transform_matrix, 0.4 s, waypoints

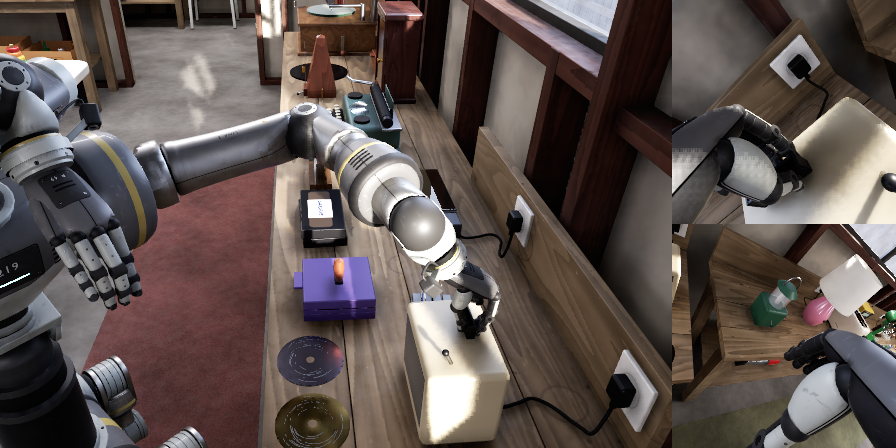R 430 42 1241, 0 0 -100, 100 0 0, 81, tips 13 -10 103, 18 89 104, 3 90 105, -11 90 102, -24 88 86. L 672 448 1026, -1 -1 -100, -71 -71 2, 6, tips 13 -28 105, 21 -47 105, 5 -47 105, -8 -35 47, -18 -35 42. Camera 917 -144 1601, -55 63 -55, 75 66 1
right matrix: 0.000 1.000 -0.002 0.430 1.000 0.000 0.000 0.042 0.000 -0.002 -1.000 1.241; gripper: 0.081; thumb: 0.013 -0.010 0.103; index: 0.018 0.089 0.104; middle: 0.003 0.090 0.105; ring: -0.011 0.090 0.102; little: -0.024 0.088 0.086
left matrix: 0.707 -0.707 -0.014 0.672 -0.707 -0.707 -0.011 0.448 -0.002 0.018 -1.000 1.026; gripper: 0.006; thumb: 0.013 -0.028 0.105; index: 0.021 -0.047 0.105; middle: 0.005 -0.047 0.105; ring: -0.008 -0.035 0.047; little: -0.018 -0.035 0.042

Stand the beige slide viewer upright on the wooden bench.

right matrix: 0.000 1.000 -0.001 0.430 1.000 0.000 -0.001 0.041 -0.001 -0.001 -1.000 1.241
left matrix: 0.710 -0.704 -0.003 0.670 -0.704 -0.710 -0.002 0.448 -0.001 0.004 -1.000 1.024; gripper: 0.007; thumb: 0.013 -0.027 0.105; index: 0.022 -0.048 0.105; middle: 0.004 -0.048 0.105; little: -0.018 -0.034 0.043
